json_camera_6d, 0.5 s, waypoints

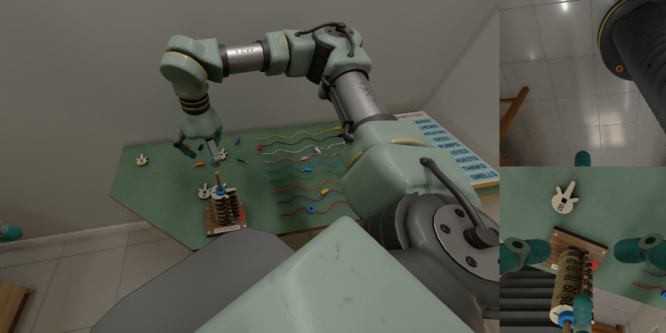R -115 -31 549, 0 64 77, 100 -5 4, 58, tips 0 -37 139, 32 18 139, -32 18 138. L -381 122 232, 0 64 77, 83 -43 36, 142, tips 0 82 147, 71 -41 147, -71 -41 147. Base. Head -34 50. Camera 597, 0 -64 -77
{"right": {"position": [-0.115, -0.031, 0.549], "rotation": [-0.069, -0.764, 0.642, 0.998, -0.053, 0.044], "gripper": 0.058, "thumb": [0.000, -0.037, 0.139], "index": [0.032, 0.018, 0.139], "middle": [-0.032, 0.018, 0.138]}, "left": {"position": [-0.381, 0.122, 0.232], "rotation": [-0.564, -0.637, 0.525, 0.826, -0.434, 0.361], "gripper": 0.142, "thumb": [0.000, 0.082, 0.147], "index": [0.071, -0.041, 0.147], "middle": [-0.071, -0.041, 0.147]}, "base": [0.000, 0.000, 0.000], "head": [-0.599, 0.877]}

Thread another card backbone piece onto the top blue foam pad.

{"right": {"position": [-0.127, 0.017, 0.602], "rotation": [-0.645, -0.585, 0.492, 0.764, -0.494, 0.414], "gripper": 0.057, "thumb": [0.000, -0.037, 0.140], "index": [0.032, 0.018, 0.139], "middle": [-0.033, 0.018, 0.138]}, "left": {"position": [-0.381, 0.122, 0.232], "rotation": [-0.564, -0.637, 0.525, 0.826, -0.433, 0.361], "gripper": 0.142, "thumb": [0.000, 0.082, 0.147], "index": [0.071, -0.041, 0.147], "middle": [-0.071, -0.041, 0.147]}, "base": [0.000, 0.000, 0.000], "head": [-0.599, 0.877]}
